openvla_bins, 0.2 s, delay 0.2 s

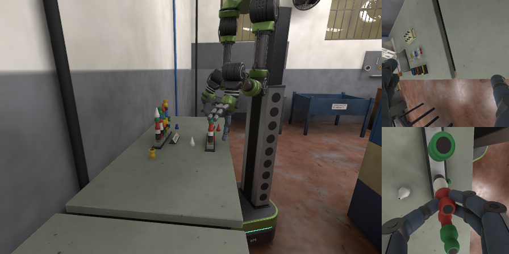R 122 -67 1170, 14 95 27, 98 -11 -14, 11, tips 0 -15 144, 12 13 146, -12 14 146. L 109 4 736, -40 84 -36, 40 52 76, 126, tips 0 75 145, 12 -74 147, -12 -74 147. Base. Camera 462, 0 -96 -29

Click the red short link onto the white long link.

127 137 131 128 128 128 0 128 128 128 128 128 128 128 128 128 128 128 128 128 128 128 255 128 128 128 128 128 128 128 128 128 128 128 128
